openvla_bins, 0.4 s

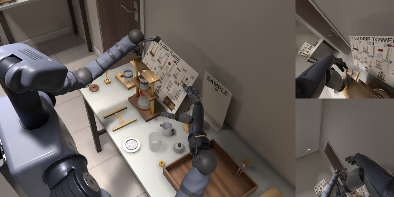R 91 8 927, -70 -48 53, 63 -77 13, 96, tips 15 -12 123, 21 106 124, 4 106 125, -13 107 122, -28 104 102. L -45 -226 1507, 0 68 73, 6 73 -68, 25, tips 19 -32 122, 24 -72 125, 6 -72 125, -10 -41 66, -21 -39 59. Base. Camera 1251, 0 -68 -73

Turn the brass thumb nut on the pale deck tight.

128 128 128 128 128 128 255 128 128 128 128 128 128 128 128 128 128 128 128 128 128 128 110 133 124 128 128 128 102 126 133 129 128 128 128 128 128 128 128 128 128 128 128 128 128 128 128
